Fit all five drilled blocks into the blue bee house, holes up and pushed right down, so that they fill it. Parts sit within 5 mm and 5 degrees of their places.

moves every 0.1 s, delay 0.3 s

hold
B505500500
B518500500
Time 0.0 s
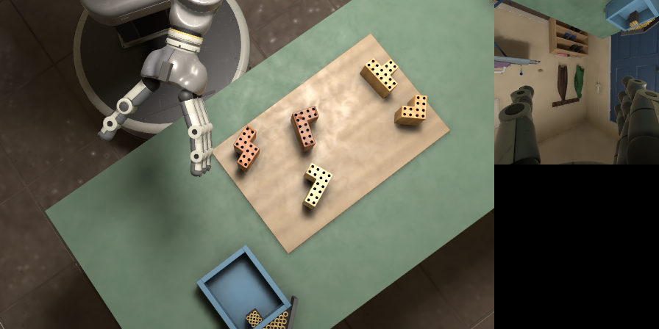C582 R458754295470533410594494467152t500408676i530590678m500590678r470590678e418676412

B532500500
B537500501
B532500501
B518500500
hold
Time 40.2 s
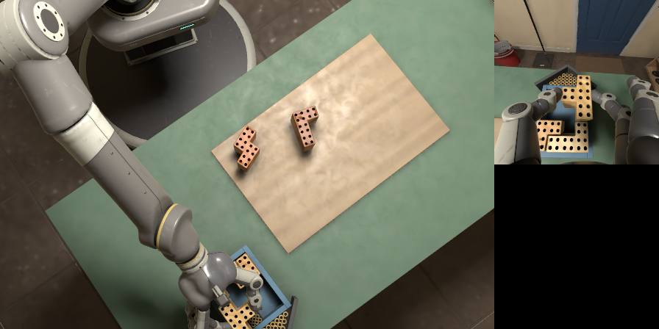C582 R494804217545565438419499441048t500463675i530598675m500534677r470597676e419701325

R499505500
R500505500
R501505500
R501505501
R500505500
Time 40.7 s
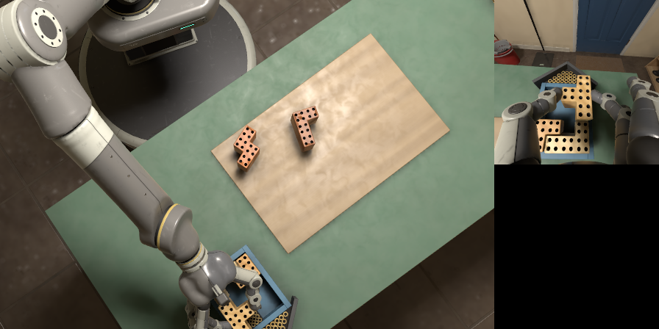C582 R494807217545565438419499441048t500463675i530598675m500534677r470597676e418702324

R499505500
R500505500
R500505500
R500505500
R500505500
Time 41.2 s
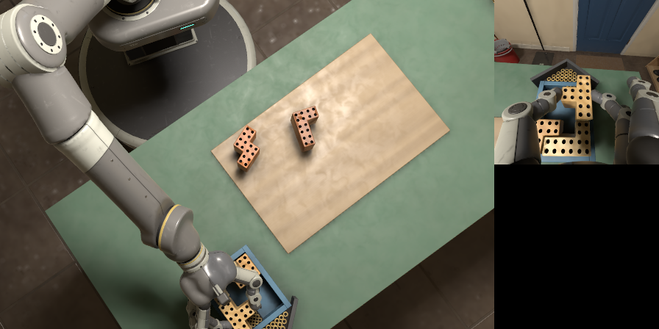C582 R494810217545565438419499441048t500463675i530598675m500534677r470597676e417704322

R500505500
R501505500
R500505500
R500505500
R500505500
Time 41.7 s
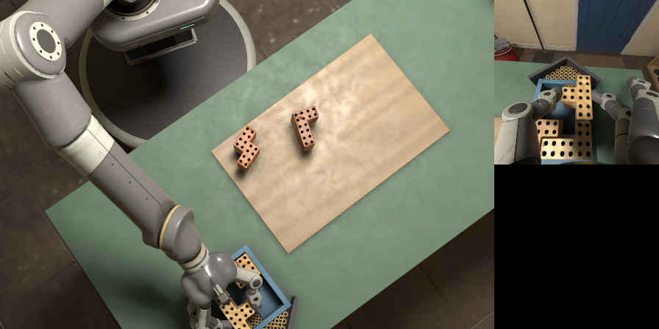C582 R494813216545565438419499441048t500463675i530598675m500534677r470597676e416706320

R500505500
R500506500
R500506500
R500505500
R500505500
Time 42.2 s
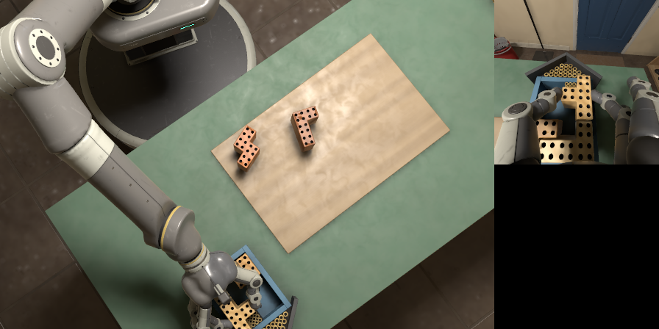C582 R494816216545565438419499441048t500463675i530598675m500534677r470597676e415708319

R500505500
R500504500t500514497i500499500m500478494
R500502500t500499500i500501500m500499500
Rt500498500i500501500m500501500
Rt500497500m500502500
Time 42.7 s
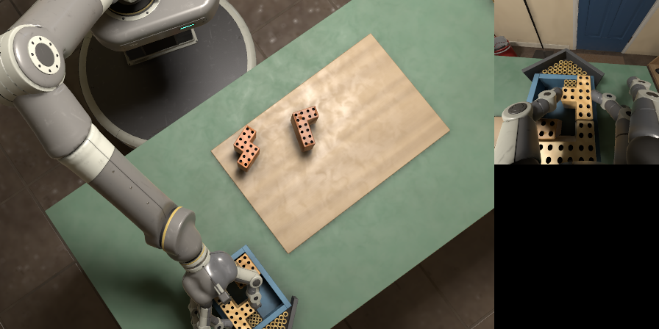C582 R494819216545565438419499441048t500463675i530597676m500534677r470597676e415710317

Rt500497500i500499500m500503500
Rt500496500i500507496m500504500r500508496
Ri500514491m500505500r500516491
Ri500520487r500516490
Ri500516489r500511492
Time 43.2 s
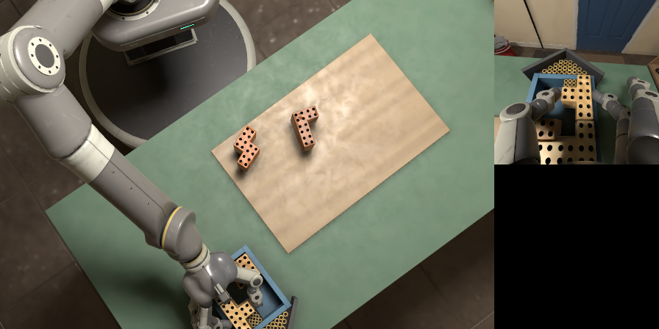C582 R494819216545565438419499441057t500459675i530599675m500539678r470599675e415710317

Rt500499501i500512491m500500501r500505496
Ri500507494r500507494
Rr500507495
hold
hold
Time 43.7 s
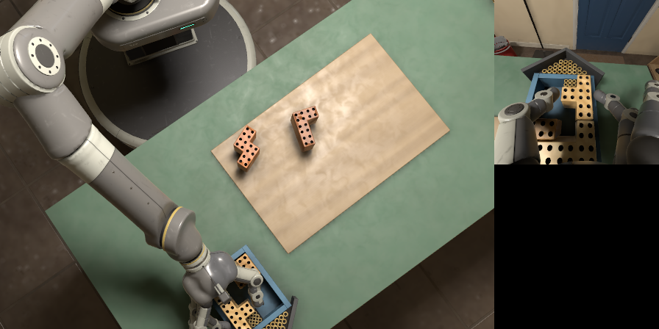C582 R494819216545565438419499441063t500456676i530622659m500542678r470613667e415710317

R500492500i500501499r500505496
R500484502r500505496
R501478514501505500500r500505496
R502478528501510500500r500505495
R504482539500514501500r500504496
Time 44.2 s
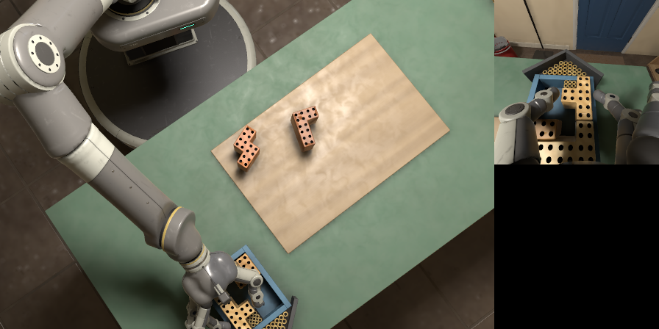C582 R494816217545565438419500441062t500456676i530624657m500542679r470619662e415708319

R503489544501517501500t500496500m500504500r500505496e540466538
R502494544501518501500t500495500m500505500
R501496542501517501500r500504497
R502497540501516501500r500501499
R502499538501515501500
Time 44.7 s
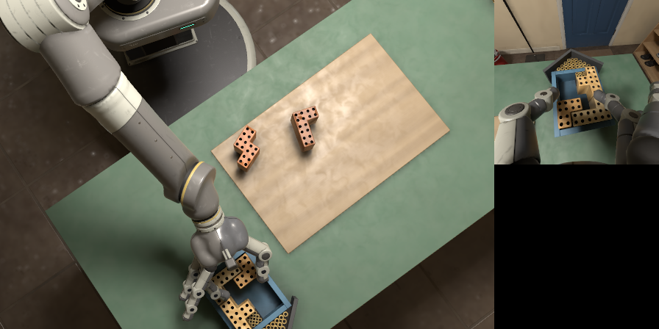C582 R496808237528566430407501464067t500454676i530625657m500544679r470624658e432691337

R501500538501515501500
R501500539501516501500r500502498
R502500541501516501500
R503500542501516501500
R503501544501517501500
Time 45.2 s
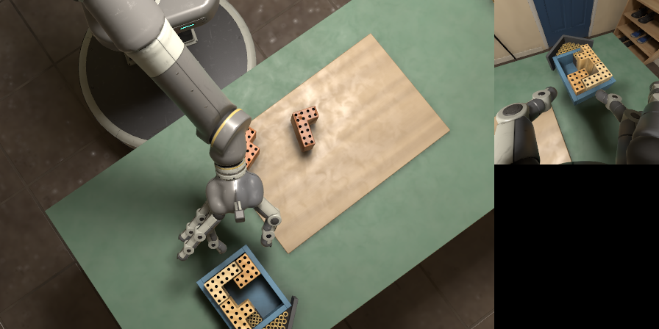C582 R496807256509566426401501489072t500452676i530625657m500546678r470623659e443685348

R503501545501518501500
R502502546502519501500
R503502548502519501500e516503502
R503502548501519501500
R503503546501519501500
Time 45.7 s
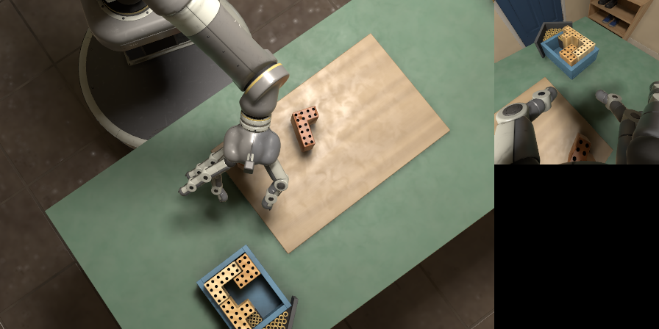C582 R497807282483568428403501524072t500451676i530625657m500546678r470623659e454682358

R503504540501517501500
R502505532501513501500
R500506519501508501500
R500505509501504500500
R500503503501502500500
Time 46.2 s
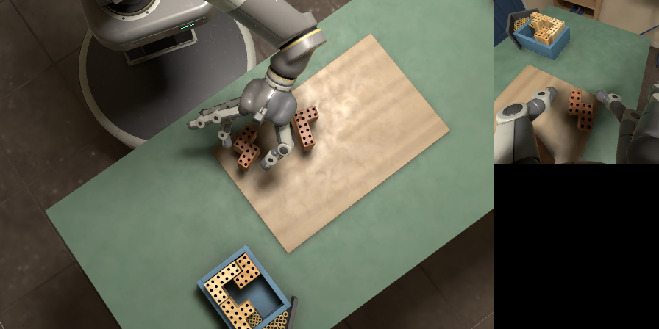C582 R499808305463569437414501552072t500451676i530625657m500546678r470623659e463685358

hold
hold
hold
hold
R500506500t500502499m500496499r500501498
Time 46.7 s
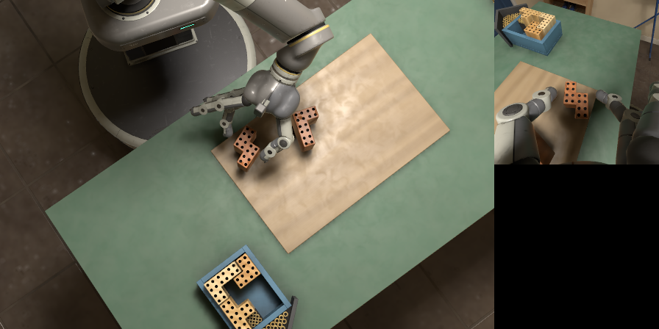C582 R499810307460569440417500555072t500451676i530625657m500546678r470623659e464685358

R500513500t500506499i500496504m500491498r500499500
R500518500t500503500i500500501m500496500r500502498
R500518500t500503500i500501499m500498500
R500515500t500510501m500491501
R500510500t500512500m500489500
R500505501t500501500i500502498m500499500
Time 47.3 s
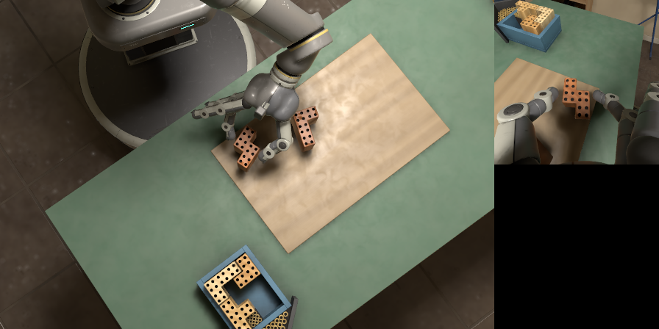C582 R499816307460569440417500555062t500455676i530623658m500541678r470620661e469689353

Rt500506498i500501499m500489497r500502498
Rt500516495i500498502m500473491r500499501
Rt500526492i500494505m500461485r500495504
Ri500492506r500493505
Rt500527492i500492506m500460485r500493506
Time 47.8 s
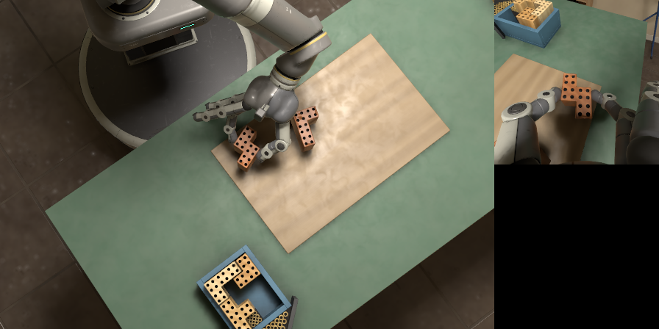C582 R499819307460569440417500555050t500461676i530621660m500535678r470620661e471690352

R500498500i500495504r500492505
R500494500i500498501r500492505
R499488499r500492505
R499477495500498500500i500499501r500492505
R499467489500495500500i500495503r500494503e474484516
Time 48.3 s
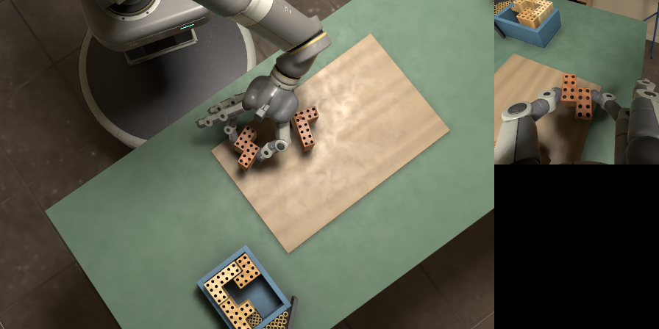C582 R499818307460569440417500555048t500462675i530609670m500534677r470608670e470690353

R498464476500490500500
R498468462500484500500i500498501r500497501
R498476454500480500500i500498501r500496502
R497483451499478500500
R497489450499477500500
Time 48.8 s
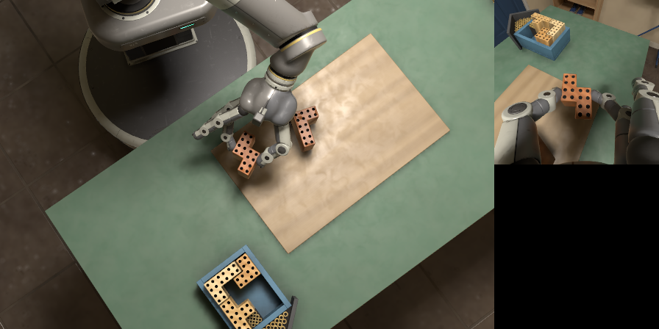C582 R498803297470569434409500542048t500463675i530604673m500534677r470599674e456681362

R497494452500478499500i500498501r500498501
R497497454500479499500
R498498455500480499500
R498499458500481499500i500498501
R498500460499482499500
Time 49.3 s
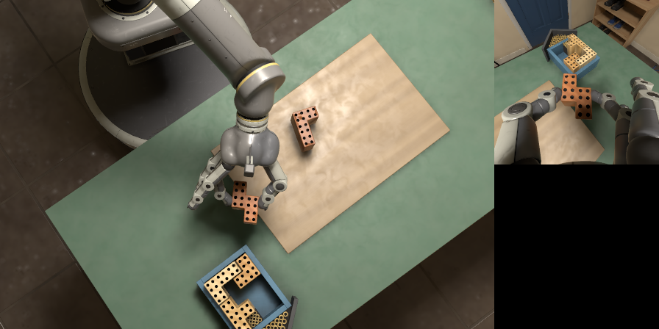C582 R497797270498569428400500502048t500463675i530602674m500534677r470595676e446679364

R498501462499483499500
R497501464500484499500
R498501466500484499500i500498500
R498501466500485499500
R499502465500485499500i500497501
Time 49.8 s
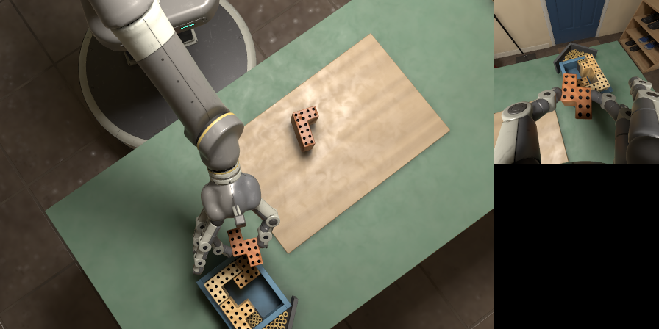C582 R496797248522569431405500470048t500463675i530600674m500534677r470595677e440682355

R499503465500485499500i500497501
R498503469500487499500
R499503476500490499500
R501504486500494499500
R500505494500497499500
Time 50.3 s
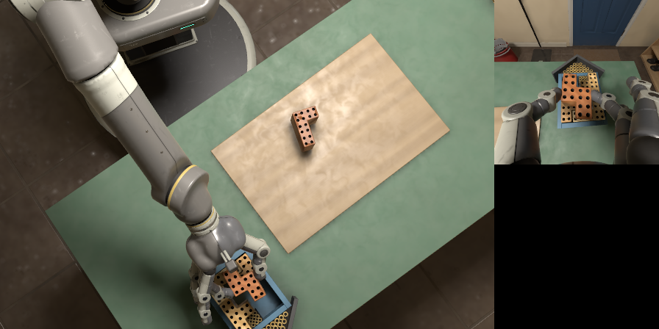C582 R496798232538569439415500447048t500463675i530596676m500534677r470595677e430688342

R500502498
hold
R501500500
hold
hold
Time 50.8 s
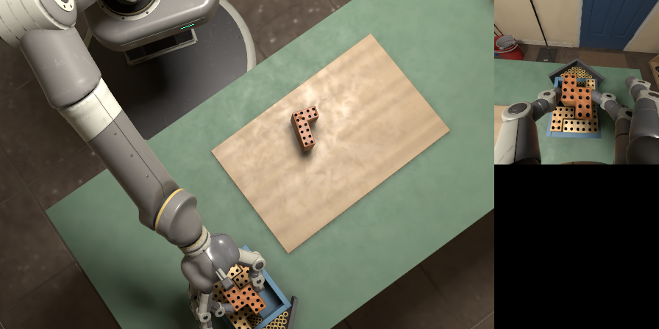C582 R495800226544569442420500440048t500463675i530595676m500534677r470595677e424693334

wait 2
R500502500
R500504500
R500504500
R500504501
R500505501
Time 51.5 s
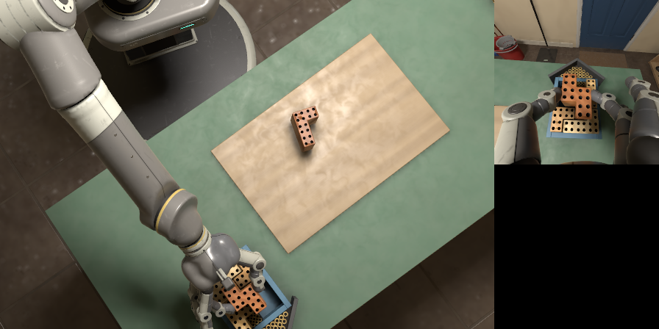C582 R496801226544569442420501440048t500463675i530595676m500534677r470595677e423694333

R500506500
R500505500
R499505500
R499505500
R500505500
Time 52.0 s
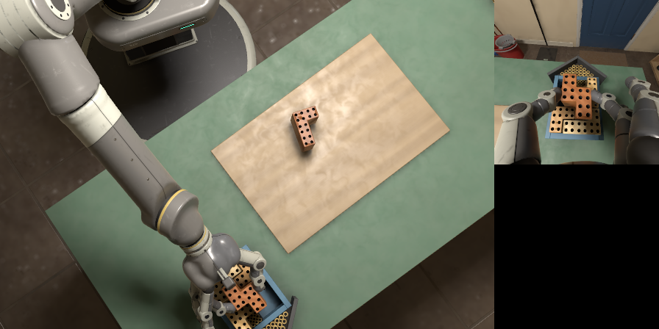C582 R496804226544569442420501440048t500463675i530595676m500534677r470595677e422695331

R501504501
R500504501
R500505500
R500506500
R500505500
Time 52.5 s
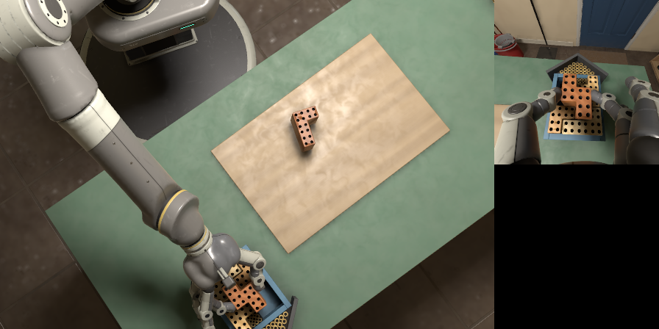C582 R496806226544569442420501440048t500463675i530595676m500534677r470595677e421697329

R499504500
R499504500
R499505500
R499505500
R500505500
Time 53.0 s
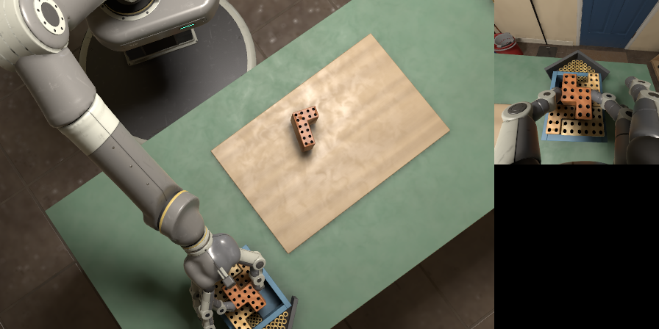C582 R496809226544569442420501440048t500463675i530595676m500534677r470595677e419699327

R500505501
R500505501
R499505500
R499504500t500514497m500479494
Rt500501500m500499500
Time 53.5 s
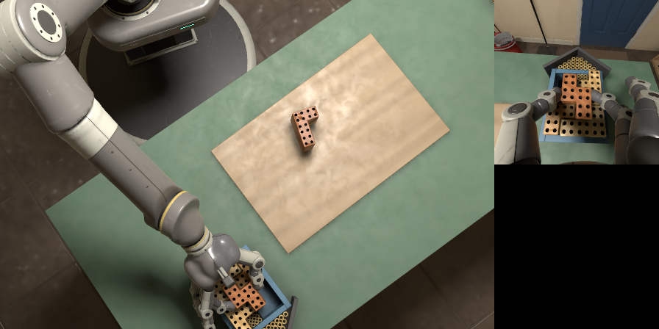C582 R495812226544569442420501440048t500463675i530595676m500534677r470595677e418701325

Rt500498500m500501500
Rt500497500m500502500
R500500500t500497500m500502500
Rt500496500i500509496m500505500r500508496
Ri500519490r500517491
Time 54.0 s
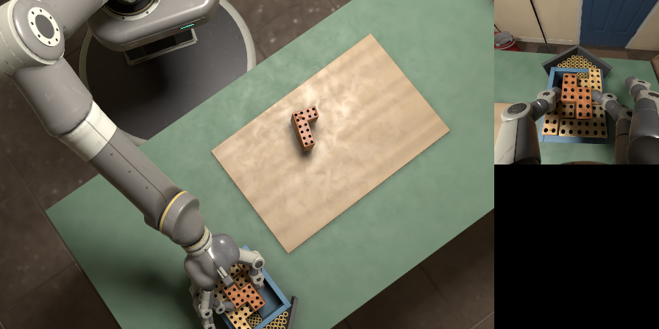C582 R495814226544569442420501440053t500460675i530595676m500537678r470595677e417702324

Ri500520488r500522486
Ri500516489r500518487
Ri500512491r500512490
Ri500508493r500508494
hold
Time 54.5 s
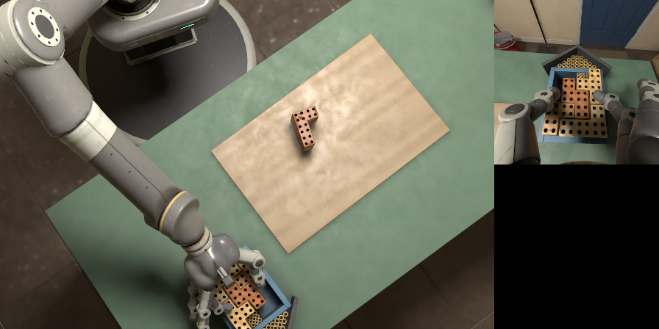C582 R495814226544569442420501440061t500457675i530614666m500541678r470614666e417702324

Ri500502498r500502498
Rr500501499
hold
R495499496i500505496
R486498489
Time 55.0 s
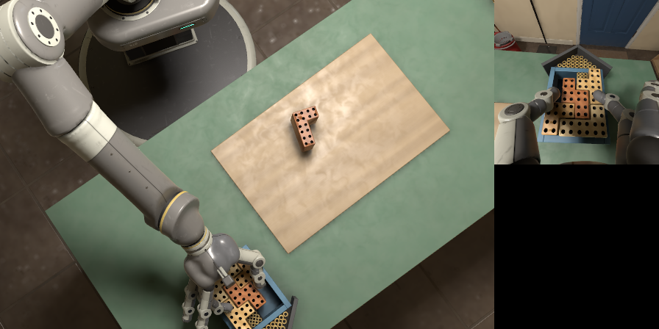C582 R495814226544569442420501440061t500457675i530620661m500541678r470624658e417702324

R485497488i500502498
R492499494
R499501499
R500504500
R500504500
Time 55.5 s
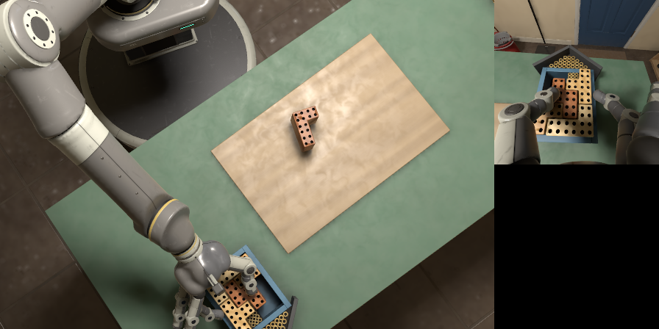C582 R490813223544569442420501440061t500457675i530625657m500541678r470625657e415703324

R500503500
hold
Rt500499501
hold
Rt500499501
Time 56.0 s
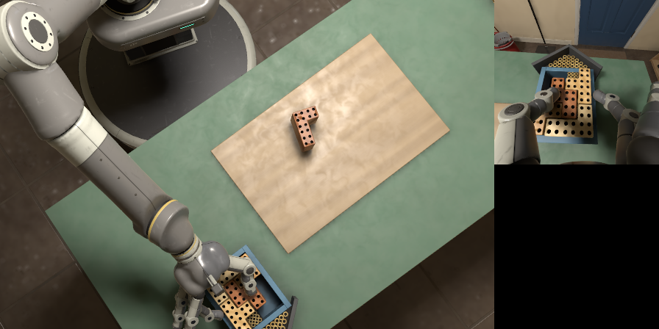C582 R490814223544568442420501440061t500457675i530625657m500541678r470625657e414704323

hold
R501499502
R502494504500499501500
R506488515499494501500
R511486531499488501500
R515488544500483500500t500492499m500509500
R519492552500479499500t500484499m500517500
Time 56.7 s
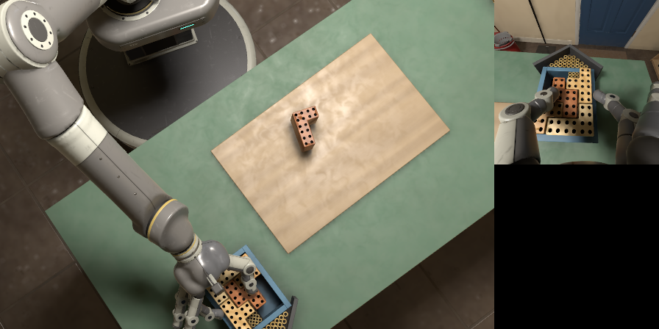C582 R491812224545569443421501438063t500456676i530625657m500541678r470625657e413702326

R521495555500478499500t500483499m500518500
R521496555500478499500t500488500e480502509
R522498556501477499500m500505500e484503506
R522499556501477499500
R521500555501477499500
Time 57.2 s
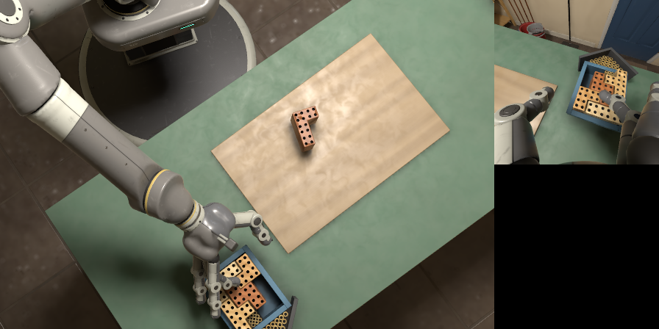C582 R500807247560568458443499418089t500443676i530625657m500556678r470625657e403700332

R522500556501477499500
R522501556501477499500
R522501556501477499500
R522501554501477499500
R521502552501478500500
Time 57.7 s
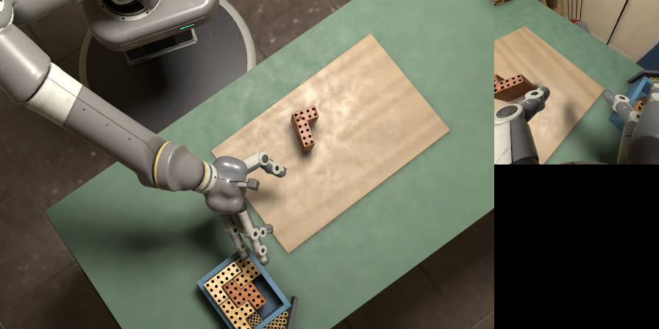C582 R514807281573568489486499401100t500438676i530625657m500561678r470625657e397702334

R518503546501481500500
R514504537501485499500
R510504525501490499500
R506504513500495500500
R502504506500498500500
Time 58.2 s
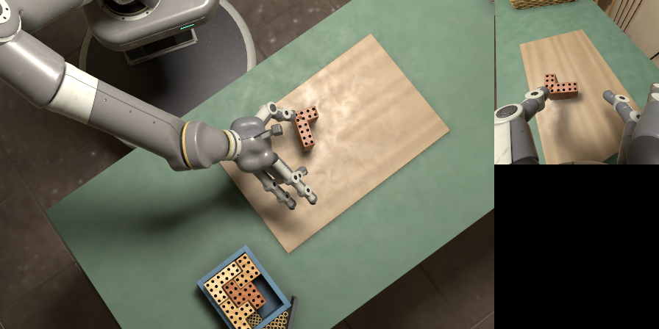C582 R524808307572567516522500402100t500438676i530625657m500561678r470625657e401704329

hold
hold
hold
hold
hold
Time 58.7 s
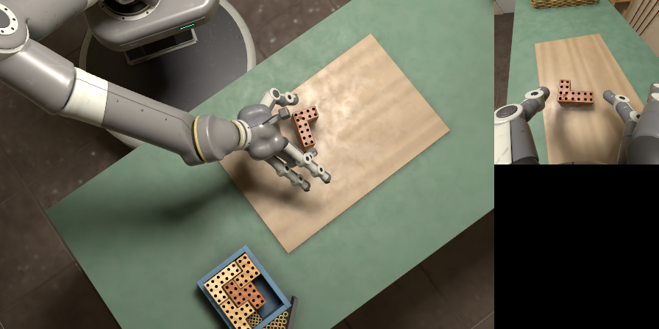C582 R527810315571567523531500405100t500438676i530625657m500561678r470625657e402706326

R500506500t500502500m500498500
R500512500
R500517500
R500518500t500504500m500496500
R500515500t500511500m500488500
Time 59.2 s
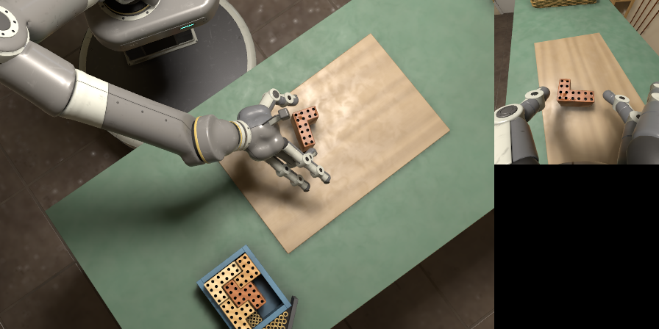C582 R527812315571567523531500405097t500439676i530625657m500560678r470625657e403707324

R500510500t500510500m500488500
R500504500t500508500m500489500
R500501500t500499500m500499500
Rt500509499i500496503m500484498r500496503
Rt500520498i500493506m500468494r500493506
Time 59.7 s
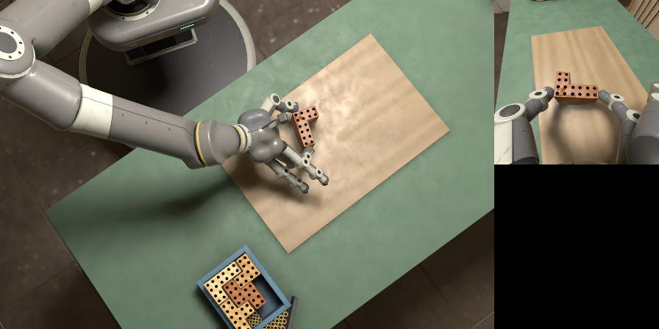C582 R527819315571567523531500405080t500447676i530625657m500550678r470625657e403712320

Rt500529495i500493506m500457489r500492506
Ri500492506m500459489r500492506
R500499500t500530494i500492506m500456488r500492506
R500495500i500492506r500492505
R500488499i500492505r500492505
R499477496500504500500i500492505r500492505
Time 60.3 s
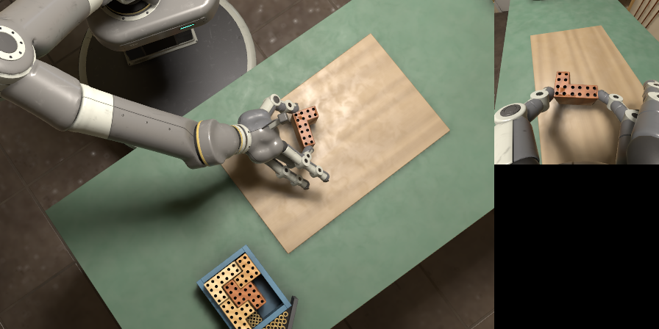C582 R527819315571567523531500405076t500448676i530615664m500548678r470615664e403712320

R498468490500510500500i500492505r500492505
R496468483500517500500i500492505r500492504
R495473476501524500500r500491504
R495480473501527499500
R495485472500528499500
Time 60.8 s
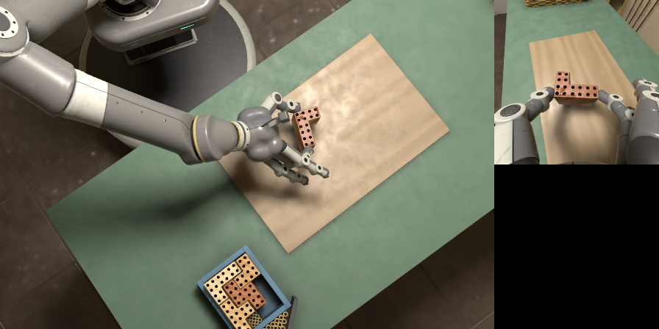C582 R526808311572567515521500402076t500448676i530603672m500548678r470603672e401702331

R495489471499529500500
R495492472499529500500
R496494472500529500500
R496495472500528500500
R497496472499528500500
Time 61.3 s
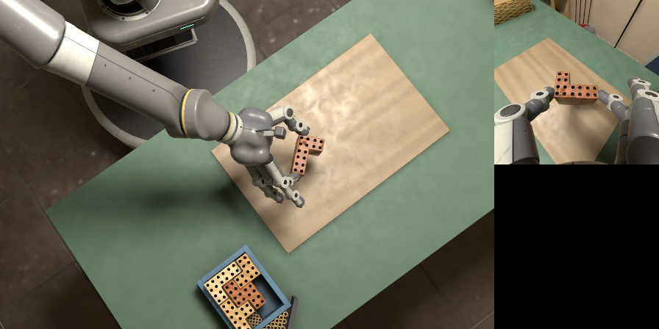C582 R523799295570567477469500405076t500448676i530599675m500548678r470595675e405691345

R497497472499528500500
R498498473499527500500e539491506
R498498474499525500500e532497498
R497499475499524500500e528501492
R498499475499524501500e526505486
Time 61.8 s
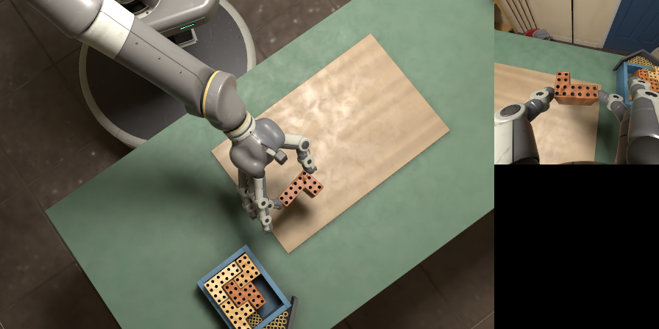C582 R520797279549567445425501434076t500448676i530599675m500548678r470595675e424684351

R498500473500526501500e526510478
R498500471500528501500e527515473
R498501470500529501500e529519470
R498501470500529501500e532521470
R499501469499528501500e534523472
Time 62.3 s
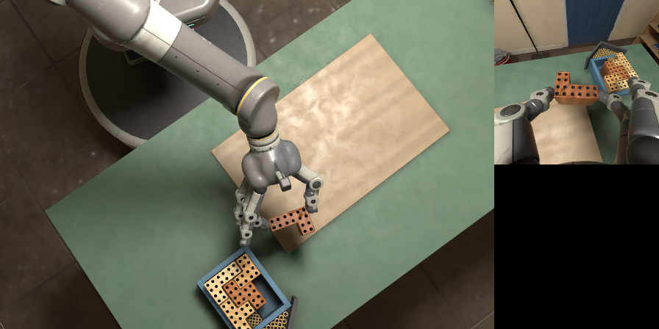C582 R518796266522567429404501471076t500448676i530599675m500548678r470595676e435686345

R499502469499528500500e536526473
R498502468500529500500e537529475
R498502468500529501500e538532476
R498503469499527501500e538535478
R498503470499526501500e535539478
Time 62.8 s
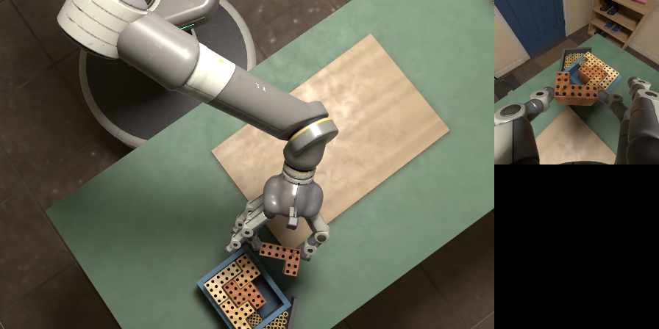C582 R515797247478567430405501531076t500448676i530599675m500548678r470595676e455700327

R498503474499522501500e530539481
R498503478499518501500
R499503484499514500500
R499503489499509500500
R499503494499505500500
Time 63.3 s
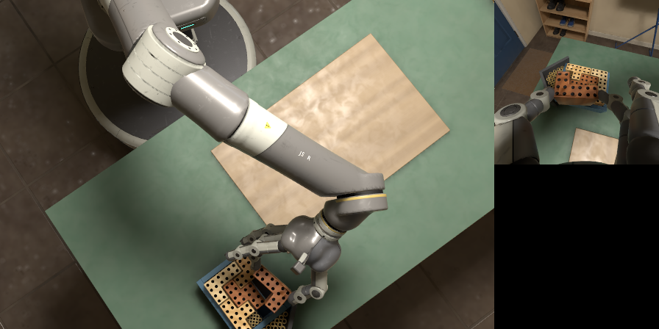C582 R513798232447567449430499571076t500448676i530599675m500548678r470595676e472720316

R499502498
hold
R500500500
hold
hold
